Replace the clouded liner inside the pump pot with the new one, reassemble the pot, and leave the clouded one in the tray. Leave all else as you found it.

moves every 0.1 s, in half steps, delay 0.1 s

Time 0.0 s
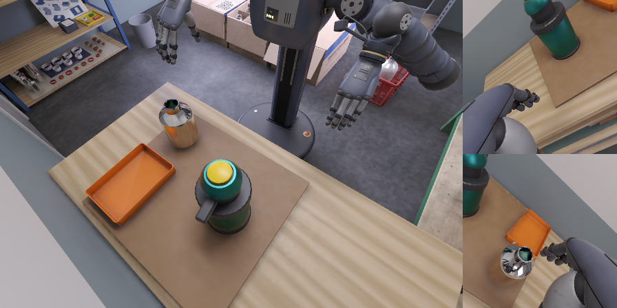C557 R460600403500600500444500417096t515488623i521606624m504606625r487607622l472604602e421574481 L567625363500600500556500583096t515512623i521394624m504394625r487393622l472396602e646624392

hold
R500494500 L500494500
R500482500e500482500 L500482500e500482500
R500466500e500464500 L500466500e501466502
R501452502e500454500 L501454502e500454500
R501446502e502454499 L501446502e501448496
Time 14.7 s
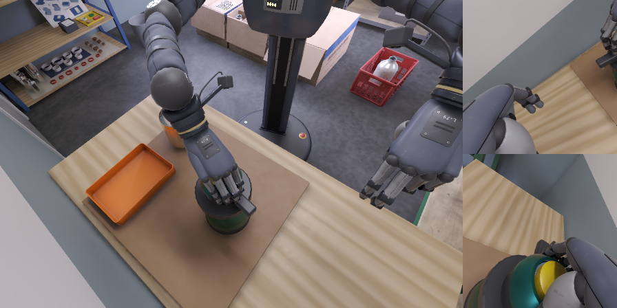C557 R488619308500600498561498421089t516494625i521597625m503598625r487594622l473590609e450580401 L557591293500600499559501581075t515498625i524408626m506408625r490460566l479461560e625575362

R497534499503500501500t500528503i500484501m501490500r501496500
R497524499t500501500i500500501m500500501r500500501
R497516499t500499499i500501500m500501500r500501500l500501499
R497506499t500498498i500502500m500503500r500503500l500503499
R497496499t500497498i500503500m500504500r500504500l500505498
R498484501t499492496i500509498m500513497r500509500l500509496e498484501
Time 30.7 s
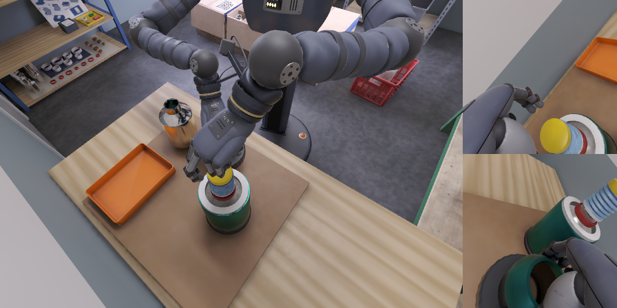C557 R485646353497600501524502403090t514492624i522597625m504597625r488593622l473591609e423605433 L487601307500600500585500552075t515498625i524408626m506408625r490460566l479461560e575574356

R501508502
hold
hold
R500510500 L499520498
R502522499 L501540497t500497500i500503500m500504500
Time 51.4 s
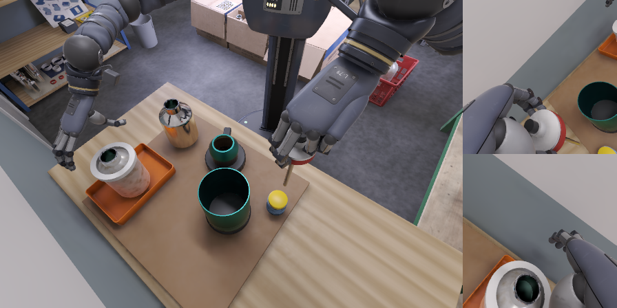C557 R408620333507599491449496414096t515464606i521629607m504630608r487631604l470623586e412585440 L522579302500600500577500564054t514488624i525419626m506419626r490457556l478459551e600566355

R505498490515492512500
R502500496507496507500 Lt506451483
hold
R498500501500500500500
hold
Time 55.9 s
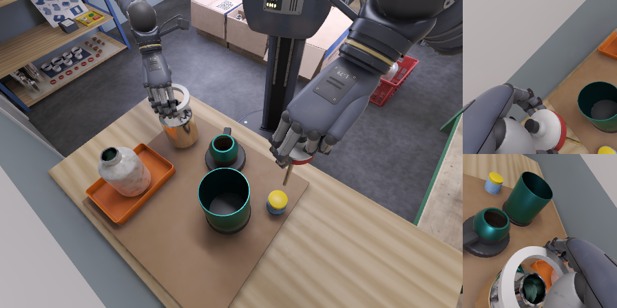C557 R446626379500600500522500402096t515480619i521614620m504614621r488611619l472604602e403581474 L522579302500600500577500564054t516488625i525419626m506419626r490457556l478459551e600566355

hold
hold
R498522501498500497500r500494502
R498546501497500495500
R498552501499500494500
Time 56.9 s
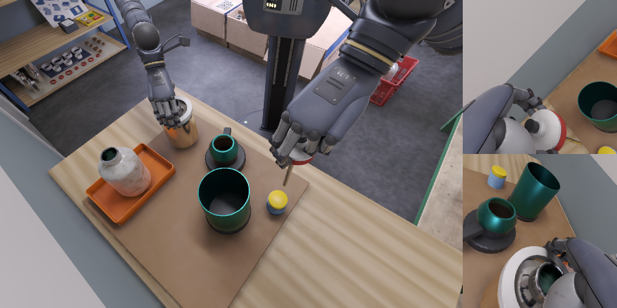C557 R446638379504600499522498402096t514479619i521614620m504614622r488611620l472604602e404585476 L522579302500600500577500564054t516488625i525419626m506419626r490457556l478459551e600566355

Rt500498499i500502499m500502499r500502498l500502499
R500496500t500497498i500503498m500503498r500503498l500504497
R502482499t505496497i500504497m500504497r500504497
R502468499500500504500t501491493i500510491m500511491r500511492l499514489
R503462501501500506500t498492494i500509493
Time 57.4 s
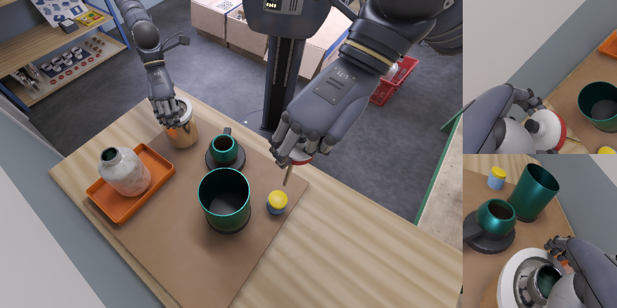C557 R446636379504600499522498402096t517474616i522619616m504619618r487615617l472605601e404585475 L522579302500600500577500564054t516488625i525419626m506419626r490457556l478459551e600566355

R503462501501500506500t498499500i500496503m500495504r500498502l499502498
Rt499512508i499488509m500488509r500489508l500489508
R500496500i499486509m500487508r500488508
Rt500510505i500486508m500486506r500487505l500492505 Lt504451482i496527493
Rt500505502i500488506m500487504r500487503l500495503
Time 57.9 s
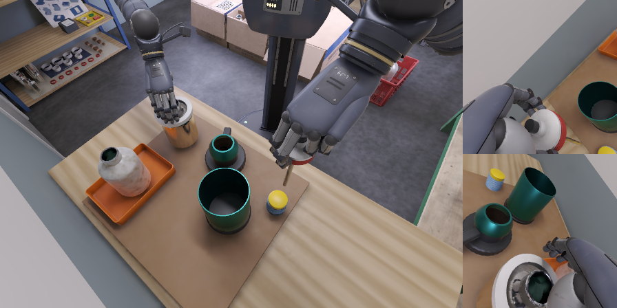C557 R446630379500600500522499402096t515479619i521612620m504613622r487611619l472602603e403583474 L522579302500600500577500564054t516488625i525419626m506419626r490457556l478459551e600566355

Rt500504502i500487504m500489503r500489502l500496502
R500498500t500507504i500490502m500493501
Rt500510504i500495500m500495500r500497500
Rt500513503
Rt501505501i500498500
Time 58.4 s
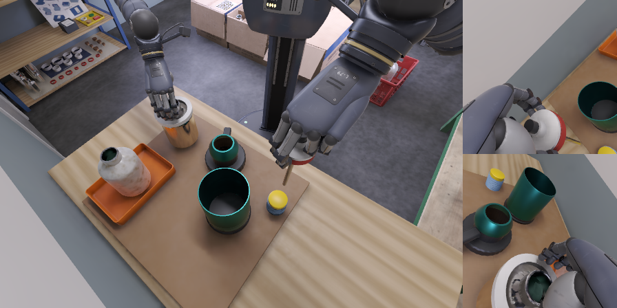C557 R446630379500600500522500402093t515489623i521597626m504598625r488598622l472597606e403583474 L522579302500600500577500564054t516488624i524419625m506419626r490457556l478459551e600566355

Rt501504500i500497500m500497500r500497500
R500500500t500510500i500489500m500489500r500489500l500493503
R500502500i500489500m500488501r500488500
R499502498503500501500t500509499i500489500m500488500r500489500l500492503
R500502500t500511500i500489500m500488500r500488500l500489501
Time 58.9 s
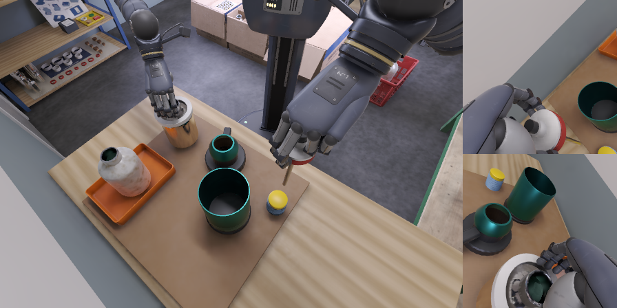C557 R446631379500600500522500402068t515503624i521586626m504587626r488586622l472591609e403583474 L522579302500600500577500564054t516488624i524419625m506419626r490457556l478459551e600566355

R500502500500500500500t500512500i500489500m500488500r500488500l500488500
Rt500511500i500488500m500488500r500488500l500490499
Rt500510500i500487500m500488500r500488500l500490500
Rt500502499i500499499m500499499r500496500
Rt501515498i500496498m500498498
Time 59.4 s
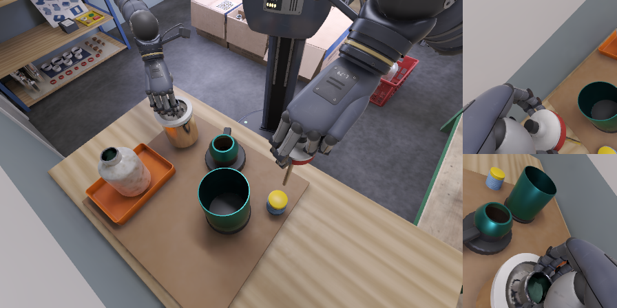C557 R446631379500600500522500402044t515513625i521571626m504572626r488568622l472574609e404583474 L522579302500600500577500564054t516488624i524419625m506419626r490457556l478459551e600566355

Rt502527495i500491497m500496498 Lt503450483
Rt502529494i499487497m500492498
R500496500t501529493i499483496m500488497r500499500l500499500
R502478499i499482496m501487497r500496500l500496500
R502454496
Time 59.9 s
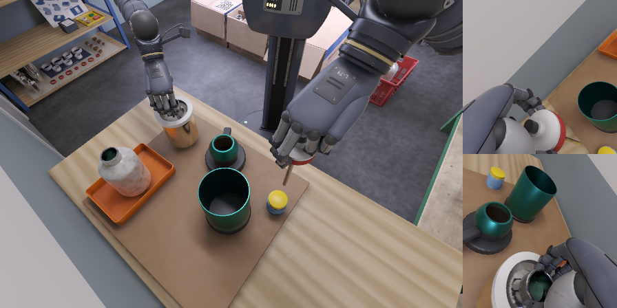C557 R446631379500600501522501402042t515517624i521573625m503575626r488569622l472571610e404583474 L522579302500600500577500564054t515488624i524419625m506419626r490457556l478459551e600566355

R506426491
R511406484r500496499
R513396480e501472460
R514396477e501466457
R516396473
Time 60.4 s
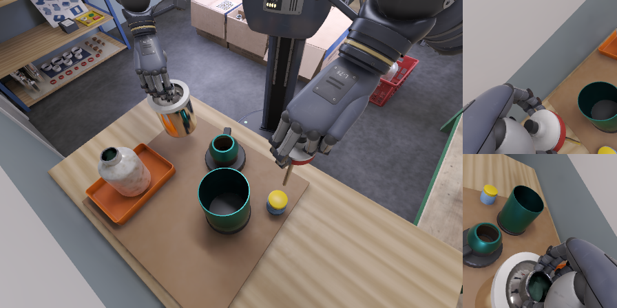C557 R448609375500600500522500402042t515516624i521572625m504574626r487566622l472567610e403579468 L522579302500600500577500564054t515488624i524419625m506419626r490457556l478459551e600566355

R521400466
R530416450
R541434434
R549460420500498500500
R553480411
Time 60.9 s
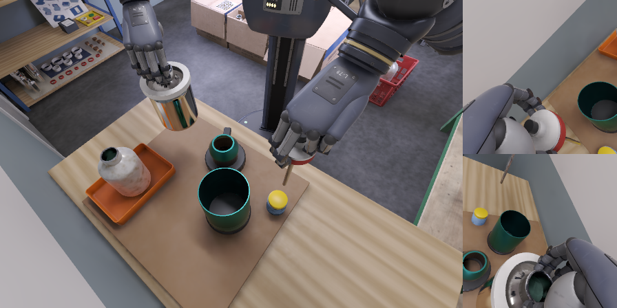C557 R455588364500600501522501402042t515516624i521572625m504574626r487565622l472567610e408571448 L522579302500600500577500564054t515488624i524419625m506419626r490457556l478459551e600566355

R554494409
R554498409498498501500
R554502410e557484422
R554502409
R554500409
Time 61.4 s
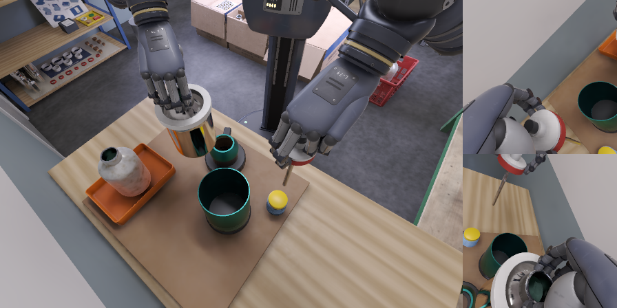C557 R471586337500600501524501403042t515516624i521572625m504574626r487565622l472567610e421567424 L522579302500600500577500564054t515488624i524419625m506419626r490457556l478459551e600566355

R554502409497498499500
R553500411
R550500414
R543500429498498501500
R532500445
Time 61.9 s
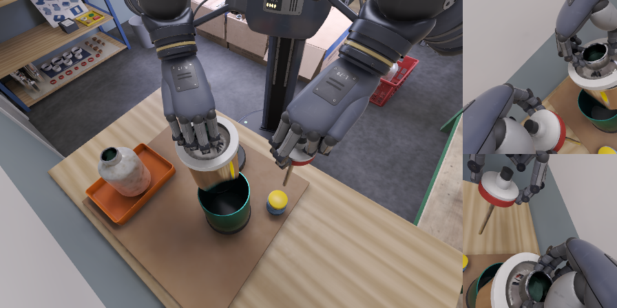C557 R484586315500600501525501403042t515516624i521572625m504574626r487565622l472567610e443564405 L522579302500600500577500564054t515488624i524419625m506419626r490457556l478459551e600566355

R518498468
hold
hold
hold
hold
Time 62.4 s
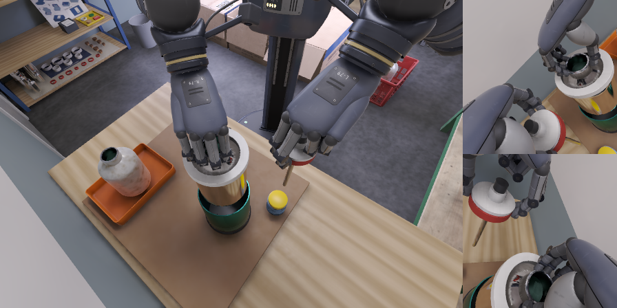C557 R488587307500600501526501403042t515516624i521572625m504574626r487565622l472567610e453563400 L522579302500600500577500564054t515488624i524419625m506419626r490457556l478459551e600566355

hold
hold
R501498502
hold
hold
hold
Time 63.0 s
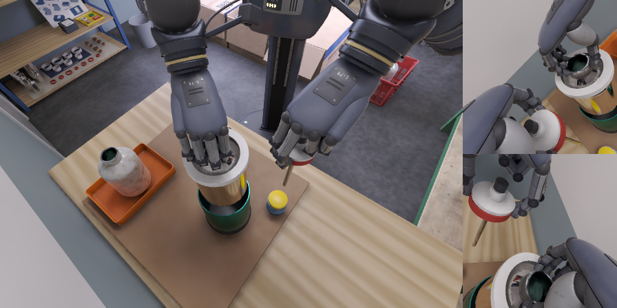C557 R488587307500600500526500403042t515516624i521572625m504574626r487565622l472567610e453563401 L522579302500600500577500564054t515488624i524419625m506419626r490457556l478459551e600566355

R503520501498500501500
R503542501497500502500
R501560502e483530503
R498566501498500501500e483532506
R499576503e484538505
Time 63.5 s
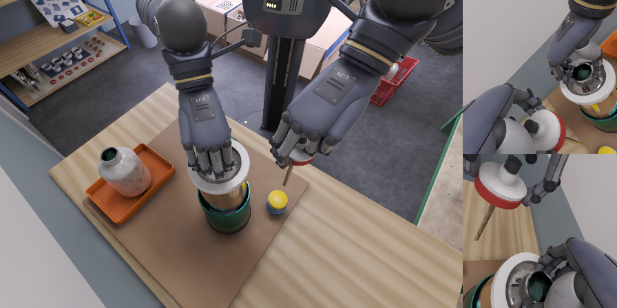C557 R489597307499600499526499403042t515516624i521572625m504574626r487565622l472567610e450567401 L522579302500600500577500564054t515488624i524419625m506419626r490457556l478459551e600566355

R501580502
R501582502
R501580502 Lt505450482i498527494
R500570500
R500558500
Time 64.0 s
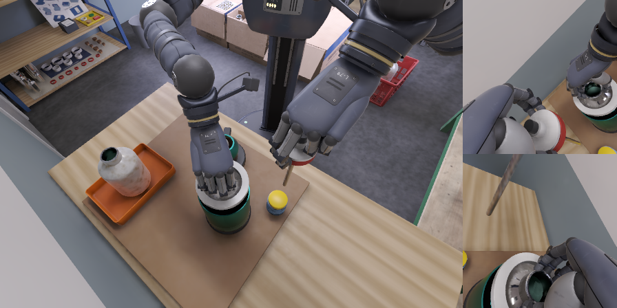C557 R489619307499600499526499403042t515516624i521572625m504574626r487565622l472567610e447579403 L522579302500600500577500564054t515488624i524419625m506419626r490457556l478459551e600566355

R501544502
R502534503t500522495i499488497m500490497r501499500
R501518502t500508499i500496499m500497499r500499500
Rt500499500i500501500m500501500r500501500l500501500 L497498502
R499504503501500502500t500498500i500502500m500502500r500502500l500503500 L477498505500494500500
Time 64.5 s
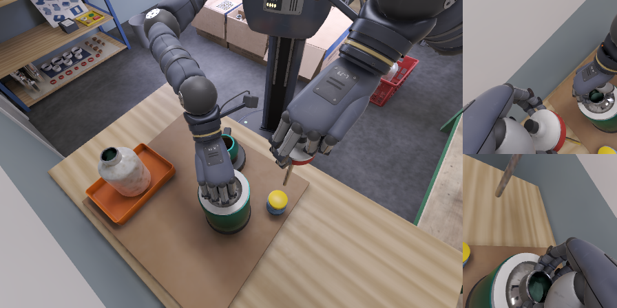C557 R489628307499600498526499403044t515515624i521573625m504575626r487566622l472567610e448585403 L522579302500600500577500564054t515488624i525419625m506419626r490457556l478459551e600566355

R498498501t500499500i500501500l500502500 L450500507500488500500
R498484501t500499500i500502500m500502500r500502500l500503500e499484498 L425500512500482500500
R498468504t500495500i500508500m500507500r500511500l500510500 L408500515499478498500
R498452520500492500500t500488500i500515500m500514500r500517500l500519500 L400498518499476498500t506450482
R498448542500484500500t500482500i500521500m500520499r500524500l499523497 L403500518498478501500
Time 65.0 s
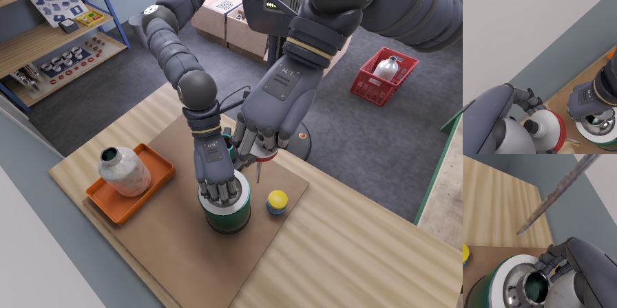C557 R489624308498600499526499404055t515511624i521579626m504581626r487574622l472576610e447583403 L504579304501600500567499574054t515488624i525419625m506419626r490457556l478459551e588564355

R494468565502474499500t500478498i500521499m500523499r500525500l500520494 L415514515498480501500
R494492581502466499500t500478494i500524494m500522496r500525496l501520489 L435530512498484501500
R494506589502464499500t500485494i500516494m500516495r500521494e436516549 L464548506
R495506590502462499500l500511493e440512552 L489560502500498500500e502526496
R497506589502462499500e447512552 L502570499e513530494
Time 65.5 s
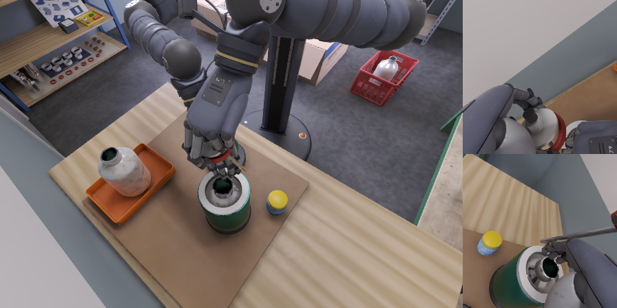C557 R487619327499600498552499414096t515482619i521612621m504612622r487612618l473605602e433583413 L487587307500600500556500583054t515488624i525419625m506419626r490457556l478459551e571564358

R497506589502462499500 L503572501
R495516590503462498500l499504497 L501570502
R493530587503464498500 L500558500
R494556565502472499500 L500534500
R498578542502482499500l499504497
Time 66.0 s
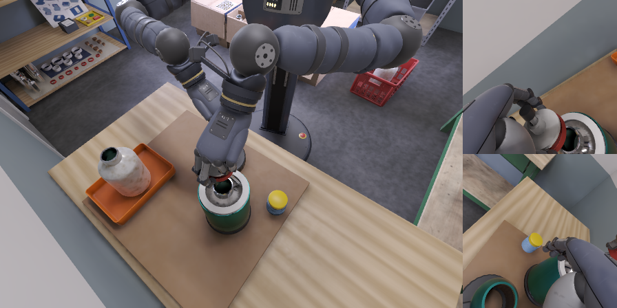C557 R486622349500600499576499435096t515480618i521614620m504614621r487615617l473607600e421588427 L487603307500600500556500583054t515488624i525419625m506419626r490457556l478459551e574573356

R501580521
R501564506
R500536500l499504497 L500498500
hold
hold
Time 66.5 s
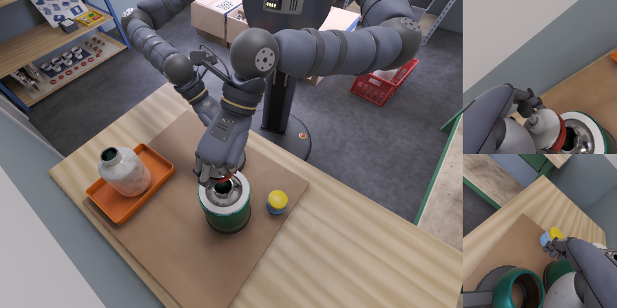C557 R485639355500600500581500441096t515480618i521614620m504614621r487615617l472610599e419596432 L487605307500600500556500583054t515488624i525419625m506419626r490457556l478459551e574574356

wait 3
L500500500
hold
L500500500
R499500498
hold
L500498500
R501498502 L500484500
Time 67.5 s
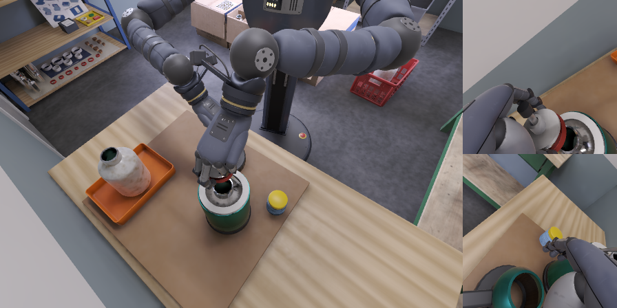C557 R485639354500600500581500441096t515480618i521614620m504614621r487615617l472611598e420596432 L487605307500600500556500583054t515488624i525419625m506419626r490457556l478459551e574574356

L500470500
L501460502
L501458502
L500456500t507450482i496527494
L500456500
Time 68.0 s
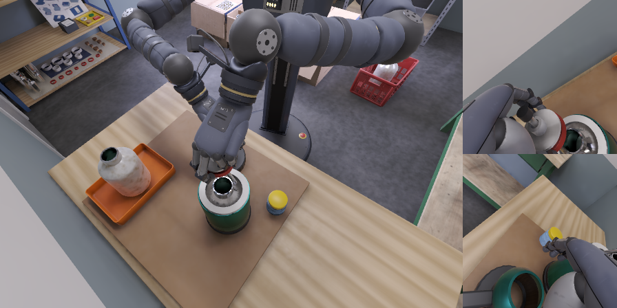C557 R485639354500600499581500441096t515480618i521614620m504614621r487615617l472611598e419596432 L487597307500600500556500583054t515488624i525419625m506419626r490457556l478459551e573570357

L500458500
R500500500 L500466500
L500478500t502450482
hold
hold
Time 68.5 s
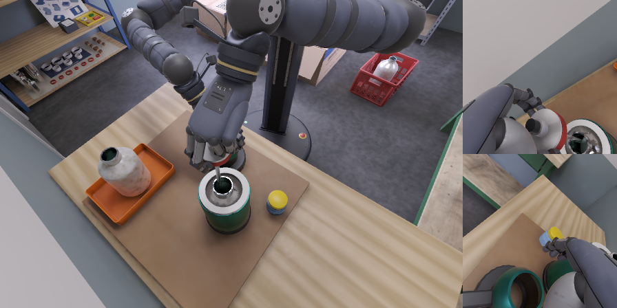C557 R485639354500600499581500441096t515480618i521614620m504614621r487615617l472611598e419596432 L487588307500600500556500583054t519488625i524419625m506420626r490457556l478459551e571565357

hold
hold
Lt501450482
hold
hold
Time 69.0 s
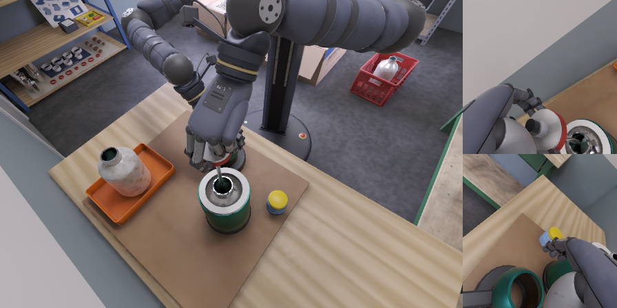C557 R485639354500600500581500441096t515480618i521614620m504614621r487615617l472611598e419596432 L487588307500600500556500583054t518488625i524419625m506420626r490457556l478459551e571565357

hold
L500518500
L498536501e511518498
Re499492498 L498554501t501450482e511524498
L500560500e511528495
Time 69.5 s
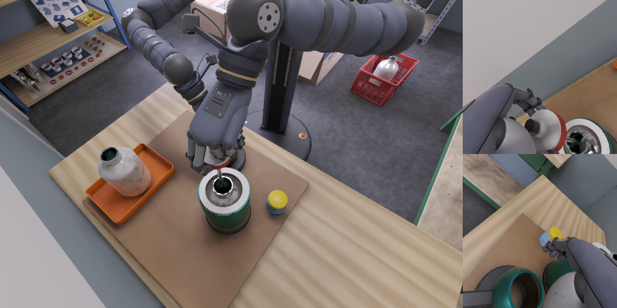C557 R485639354500600499581500441096t515480618i521614620m504614621r487615617l472611598e419596432 L487590307500600500556500583054t517488625i524419625m506420626r490457556l478459551e572567357

L500558500
L501546502
L501526502
L500508500
hold
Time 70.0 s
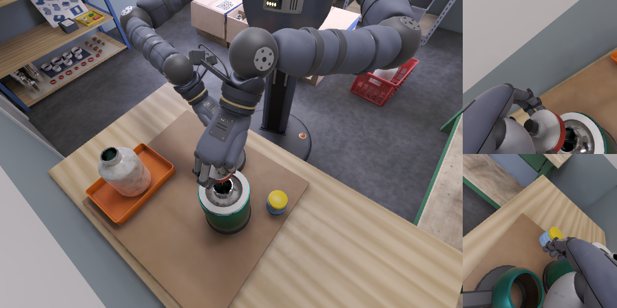C557 R485639354500600500581500441096t515480618i521614620m504614621r487615617l472611598e419595432 L487605307500600500556500583054t514488624i524419625m506419626r490457556l478459551e574574356

hold
L500524500
L501550497
L502564496501498502500
L502562496
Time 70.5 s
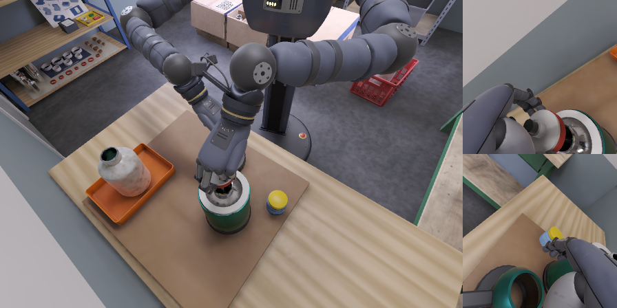C557 R485639354500600499581500441096t515480618i521614620m504614621r487615617l472611598e419595432 L487612307500600500556500583054t513488624i524419625m506419626r490457556l478459551e574577356

L502552499t506450482m500525491
L500536500
L500522500
L501516502500502500500
L501512502500516500500
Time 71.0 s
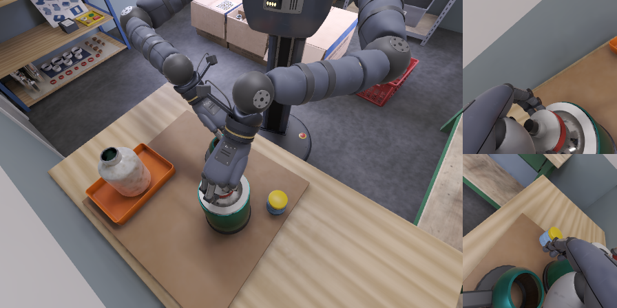C557 R485639354500600499581500441096t515480618i521614620m504614621r487615617l472611598e419595432 L487623306500600500556500583054t514488624i524419625m507419625r490457556l478459551e575584357

L500510500500530500500
L500510500500538500500e511506498
L500512500500540500500e511504498
L499514498500538500500
L498516501500538500500
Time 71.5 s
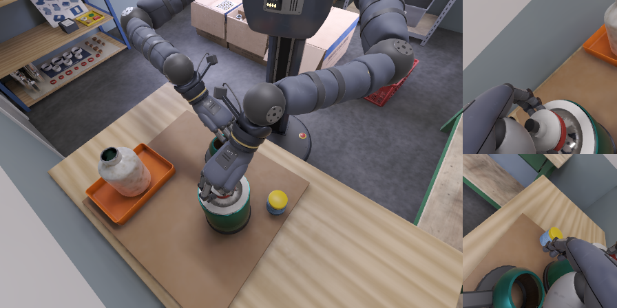C557 R486639354500600499581500441096t515480618i521614620m504614621r487615617l472611598e419596432 L487625306500600500577500564054t516488624i524419625m506420625r490457556l478459551e577585356

L498518501500540500500
L500522500500540500500
L500528500500540500500
L498532501502540499500
L498538501502540499500
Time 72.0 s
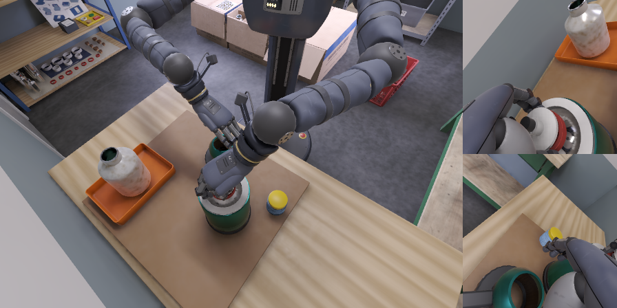C557 R486639355500600499581500441096t515480618i521614620m504614621r487615617l472611598e419596432 L487627306499600499594501533054t517488624i524419625m506420625r490457556l478459551e576588357

L500542500500536500500
L501542502499524498500
L501548502501510497500
L500548500
L502546499t501461490i499520496m500518495
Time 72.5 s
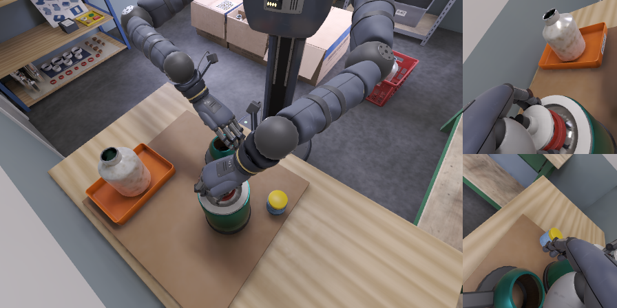C557 R486639355500600499581499441096t515480618i521614620m504614621r487615617l472611598e419595432 L486630307498600498599502513054t518489624i523420625m506421624r490457556l478459551e570588359

L502536499t500486499i500507500m500506499
L502524499t500501500i500499500m500499500
L503516498t500502500i499498500m500498500
L503508498t500502500i499496500m500497501
L503494501t500503499i499496500m500496500
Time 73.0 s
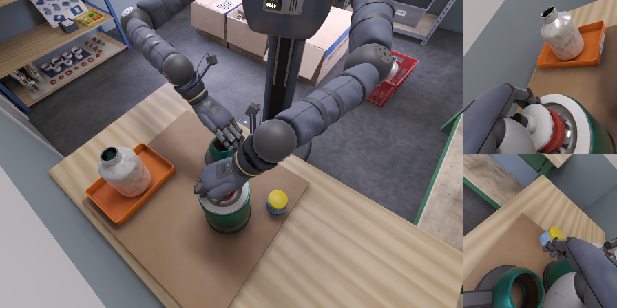C557 R485639354500600500581500441096t515480618i521614620m504614621r487615617l472611598e419596432 L486631306500600500599500512059t518492624i523418625m506419624r490457556l478459551e570589359

L502488503t499510499i500489500m500488500r500503503l500500503
L501476502t498507500i501492500m501490500r500501503l500501503
L500466500t498503501i501497500m501495501r500502506l501502506
L500458500t498498501l500501504
L501454502e503468493
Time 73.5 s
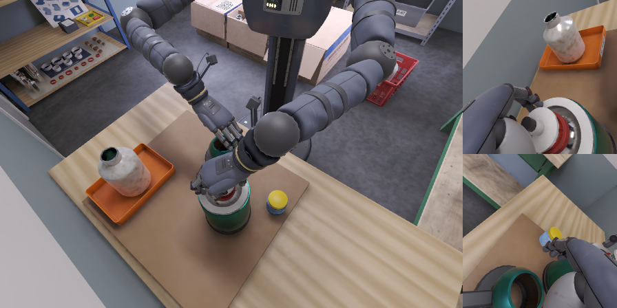C557 R485639354500600499581500441096t515480618i521614620m504614621r487615617l472611598e419595432 L487625307500600500599500512076t516500624i524409625m506408625r490459561l478460556e570587358

L501456502m500501500r500500502l500500502e500472496
L503462501r500500502e498478497
L500478500r500500502
Lr500500502l501500501
hold
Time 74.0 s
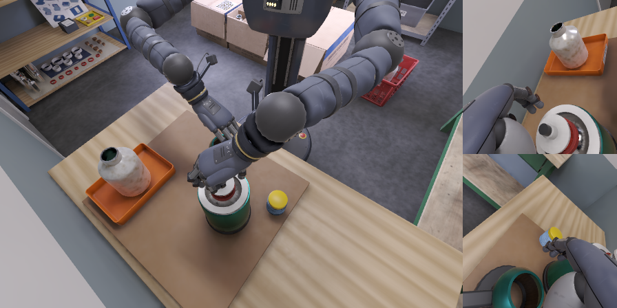C557 R485639354500600499581500441096t515480618i521614620m504614621r487615617l472611598e419595432 L487616306500600500599501512074t515498624i524409625m507409625r490459564l478460558e571580357

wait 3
L499504503t500491500i500509500m500508500l500501501
L498506504t500488500i500512500m500512500
Lt500488500i500512500m500512500
L500504500t500489500i500512500m500512500
L500504500t500490500i500511500m500511500
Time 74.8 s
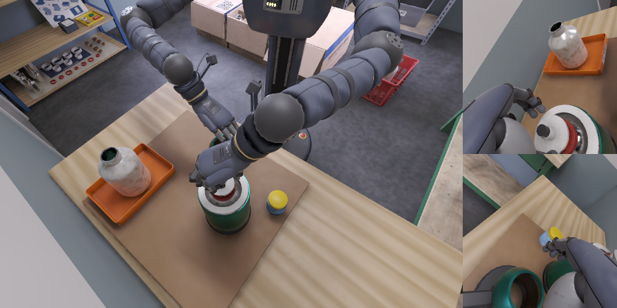C557 R485639354500600499581500441096t515480618i521614620m504614621r487615617l472611598e419595432 L487617307500600500599500512052t515487624i524420625m507420625r490459566l479461560e570581358

L500506500t500491500i500505500m500505500
L500510500t500497500i500503500m500504500
L500518500t500497500
L500522500t500493498i499506499m500506498l500499499
L500524500t500498500i500501500m500501500
